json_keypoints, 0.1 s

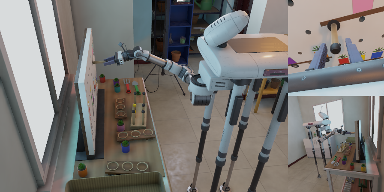R 780 -381 348, 96 2 -26, 2 -100 0, 43. Base. Camera 679 1201 1116, -8 -83 -55, -100 9 0
{"arm": {"points": [664.5, -383.5, 379.6, 779.6, -349.9, 348.0, 780.9, -412.4, 348.0]}, "base": [0.0, 0.0, 0.000]}

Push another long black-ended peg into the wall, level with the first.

{"arm": {"points": [651.1, -383.7, 380.6, 766.3, -350.1, 349.0, 767.5, -412.6, 349.0]}, "base": [0.3, 0.0, 0.001]}
